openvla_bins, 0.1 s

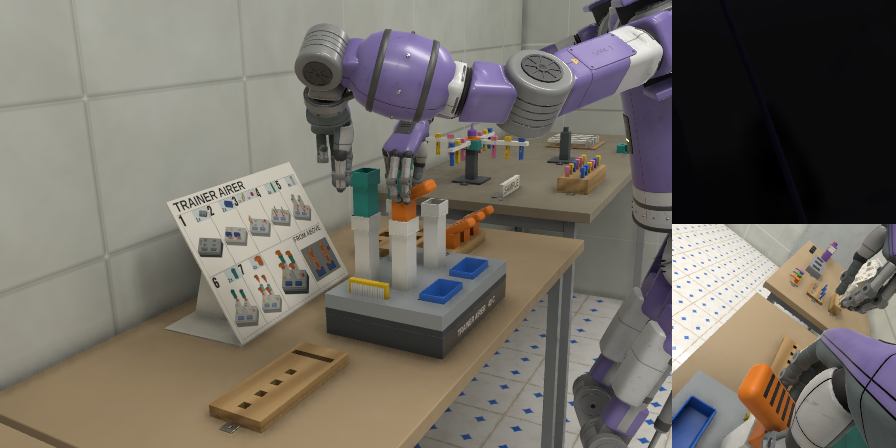R 133 -56 1262, 2 96 27, -53 24 -81, 36, tips 14 21 124, 23 72 125, 6 72 125, -10 42 56. L 8 -69 1095, 4 96 27, -3 27 -96, 20, tips 15 -29 124, 23 -64 126, 6 -64 125, -10 -40 66. Base. Camera 563, -4 -96 -27

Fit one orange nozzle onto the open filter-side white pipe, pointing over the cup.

128 128 128 128 128 128 108 128 127 128 128 129 128 128 129 128 128 128 128 128 128 128 128 128 128 54 128 128 128 128 128 128 128 128 128 128 128 128 128 128 128
